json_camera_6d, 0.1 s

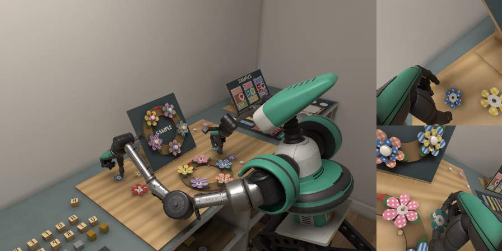R 132 118 1462, 2 89 46, -29 -44 85, 23, tips 16 20 107, 17 72 108, 6 44 71, -10 40 63, -21 39 57. L -314 195 1337, 0 89 46, 75 30 -59, 43, tips 15 -7 125, 15 -87 126, 6 -43 75, -10 -40 66, -22 -40 59. Base. Camera 829, -2 -89 -45
{"right": {"position": [0.132, 0.118, 1.462], "rotation": [-0.956, 0.155, -0.249, -0.292, -0.437, 0.851], "gripper": 0.023, "thumb": [0.016, 0.020, 0.107], "index": [0.017, 0.072, 0.108], "middle": [0.006, 0.044, 0.071], "ring": [-0.010, 0.040, 0.063], "little": [-0.021, 0.039, 0.057]}, "left": {"position": [-0.314, 0.195, 1.337], "rotation": [0.662, -0.343, 0.667, 0.750, 0.302, -0.589], "gripper": 0.043, "thumb": [0.015, -0.007, 0.125], "index": [0.015, -0.087, 0.126], "middle": [0.006, -0.043, 0.075], "ring": [-0.010, -0.040, 0.066], "little": [-0.022, -0.040, 0.059]}, "base": [0.000, 0.000, 0.000]}

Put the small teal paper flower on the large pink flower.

{"right": {"position": [0.107, 0.124, 1.451], "rotation": [-0.999, 0.045, -0.030, -0.047, -0.460, 0.887], "gripper": 0.022, "thumb": [0.016, 0.020, 0.106], "index": [0.017, 0.071, 0.108], "middle": [0.006, 0.044, 0.070], "ring": [-0.010, 0.040, 0.063], "little": [-0.021, 0.039, 0.057]}, "left": {"position": [-0.314, 0.195, 1.337], "rotation": [0.662, -0.343, 0.666, 0.750, 0.301, -0.589], "gripper": 0.043, "thumb": [0.015, -0.007, 0.125], "index": [0.015, -0.087, 0.126], "middle": [0.006, -0.043, 0.074], "ring": [-0.010, -0.040, 0.066], "little": [-0.021, -0.040, 0.059]}, "base": [0.000, 0.000, 0.000]}
